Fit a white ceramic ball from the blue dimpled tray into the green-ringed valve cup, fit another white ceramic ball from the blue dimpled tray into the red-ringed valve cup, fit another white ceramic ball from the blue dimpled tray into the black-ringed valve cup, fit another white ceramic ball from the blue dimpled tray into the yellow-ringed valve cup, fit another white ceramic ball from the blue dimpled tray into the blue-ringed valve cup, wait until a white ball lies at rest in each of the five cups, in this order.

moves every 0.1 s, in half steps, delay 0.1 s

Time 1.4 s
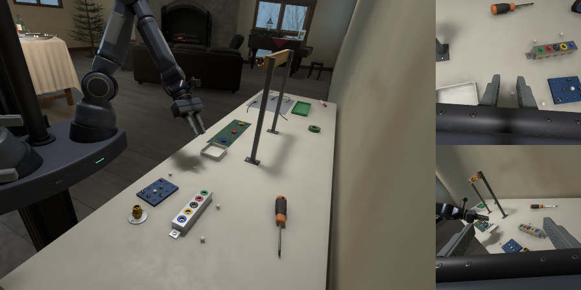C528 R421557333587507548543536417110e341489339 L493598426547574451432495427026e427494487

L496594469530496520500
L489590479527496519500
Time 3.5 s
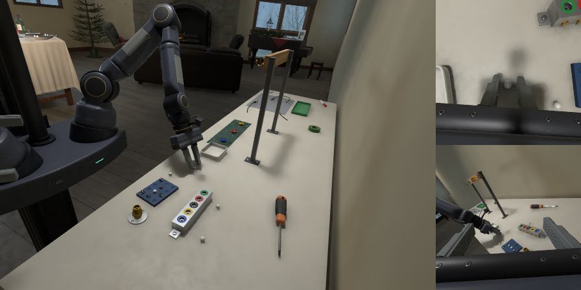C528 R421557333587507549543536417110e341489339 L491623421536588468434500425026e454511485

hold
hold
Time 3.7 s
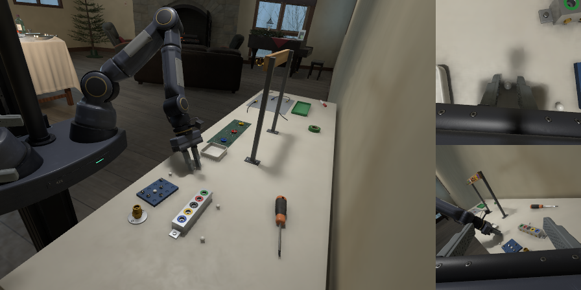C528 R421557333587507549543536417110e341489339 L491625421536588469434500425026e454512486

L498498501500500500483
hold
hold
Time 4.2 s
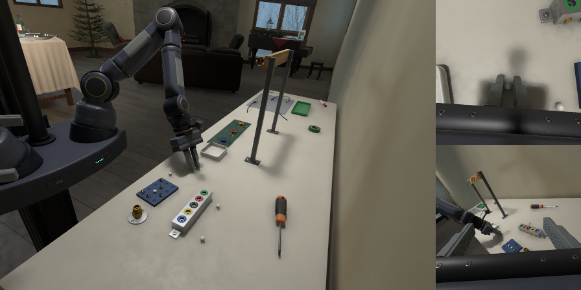C528 R421557333587507549543536417110e341489339 L491624421536588469434500425011e454512485

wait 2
L498490496
L501476491
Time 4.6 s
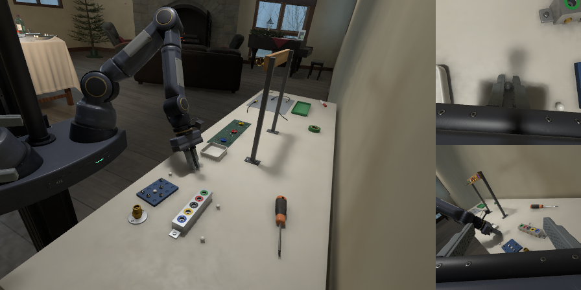C528 R421557333587507549543536417110e341489339 L491624421536588469434500425011e454511485

L507460471500502500500
L515450442499504498500
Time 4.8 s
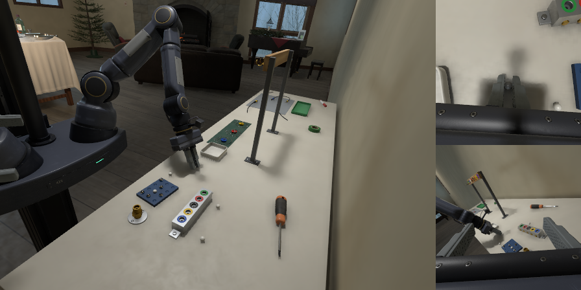C528 R421557333587507549543536417110e341489339 L491621419536588469434500425011e452508482

L522454417499504498500
L526466402497504499500
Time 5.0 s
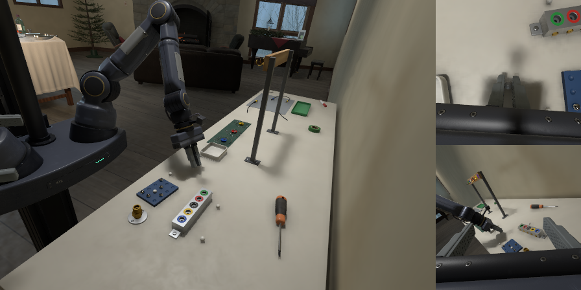C528 R421557333587507548543536417110e341489339 L493616412536587468433500426011e452507478

L526482398497506499500
L526494396497506497500
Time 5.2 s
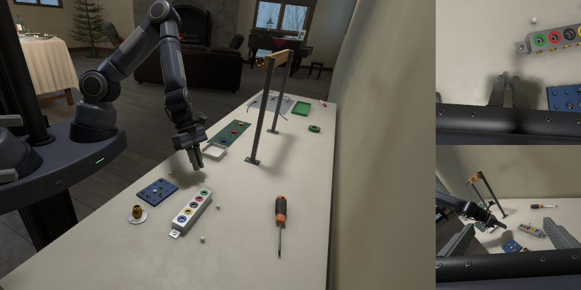C528 R421557333587507548543536417110e341489339 L496613401536587466432500427011e456509473

L523506410
L518514434498502496500
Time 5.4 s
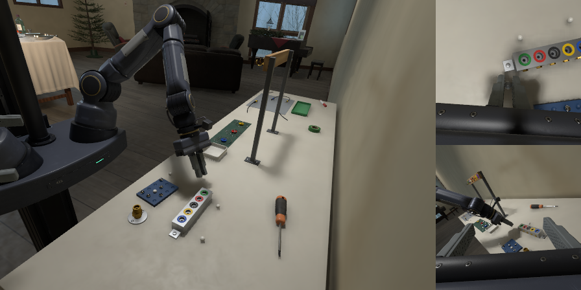C528 R421557333587507548543536417110e341489339 L499613390536587465430500428011e461513466

L510518457499502498500e526530469
L505518476
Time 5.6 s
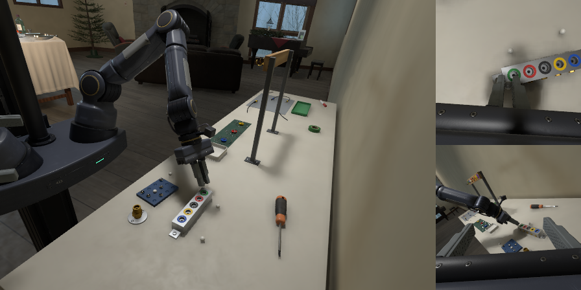C528 R421557333587507549543536417110e341489339 L501615384536586465430500429011e463516463

L502514490
hold
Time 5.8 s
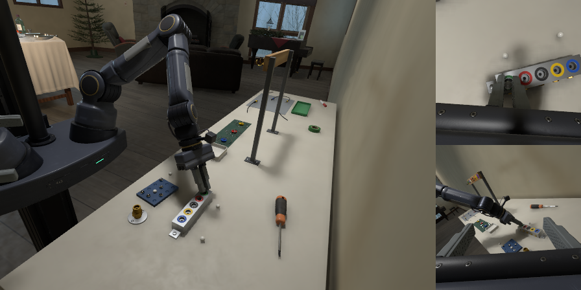C528 R421557333587507549543536417110e341489339 L501617382536586465430500429011e465518461

hold
hold
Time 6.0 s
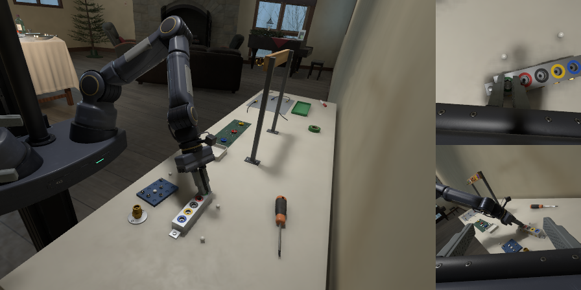C528 R421557333587507549543536417110e341489339 L501618381536586465430500429011e465518461

hold
L499498503500500500509
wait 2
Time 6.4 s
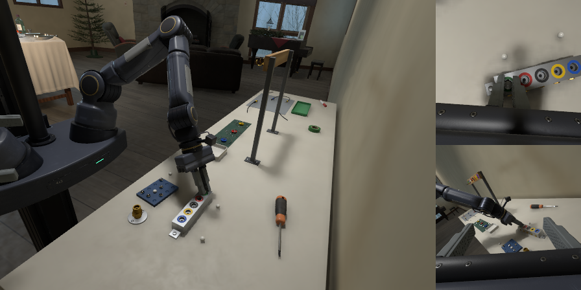C528 R421557333587507549543536417110e341489339 L501618382536586465430500429011e465518461

hold
hold
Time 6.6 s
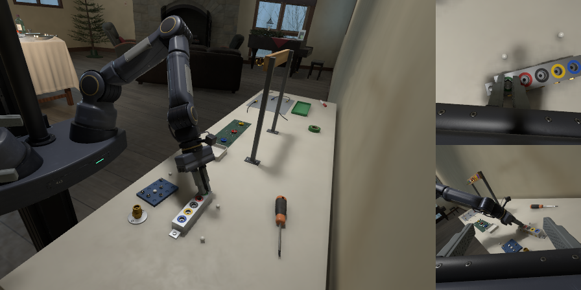C528 R421557333587507549543536417110e341489339 L501618382536586465430500429020e465518461

hold
L499496503
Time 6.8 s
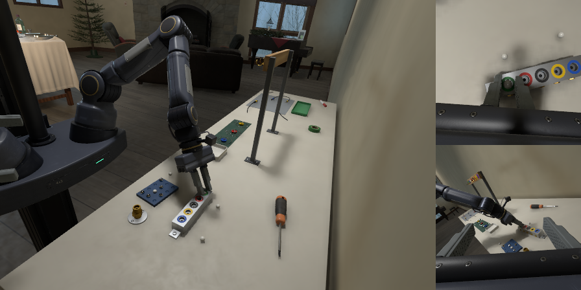C528 R421557333587507549543536417110e341489339 L501618382536586465430500429020e465518461

L492488508
L481482517500500500506
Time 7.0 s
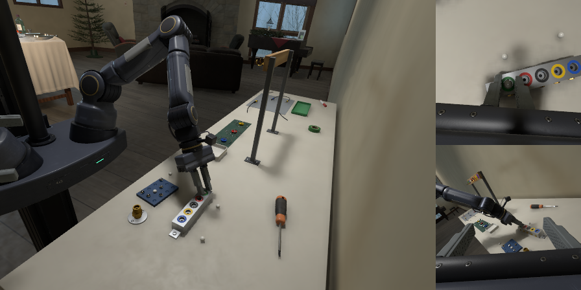C528 R421557333587507549543536417110e341489339 L501617382536586465430500429020e464517462

L460480534500502500500
L443480550501504502500
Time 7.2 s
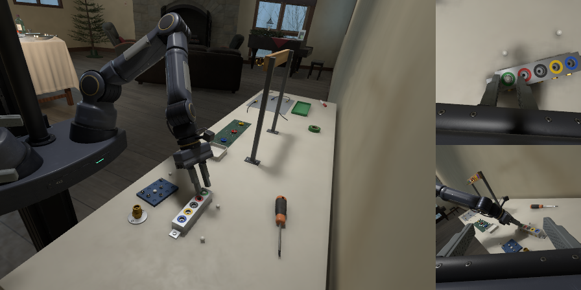C528 R421557333587507549543536417110e341489339 L497615385536586464429500429026e462514464

L429488564503504501500
L424498567503504503500
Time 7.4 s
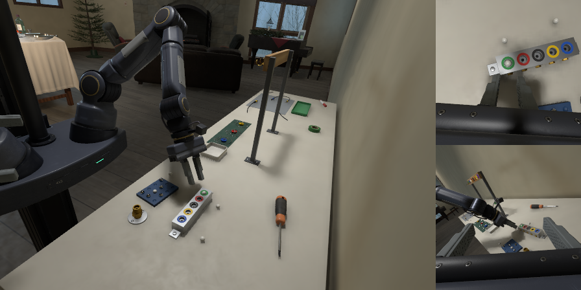C528 R421557333587507549543536417110e341489339 L490613391535587464428500430026e457509468

L423506569503506503500
L427512568502506504500
